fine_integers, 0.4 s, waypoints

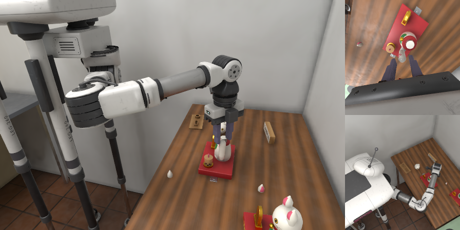R 692 -139 132, 3 1 -100, 79 62 3, 34. Base. Camera 677 -744 531, -21 86 -47, 98 21 -4
69199,-13857,13188,13677,28044,323,3376,0,0,0

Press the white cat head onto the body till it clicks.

68992,-8904,15102,13681,28065,375,7376,-54,26,-3
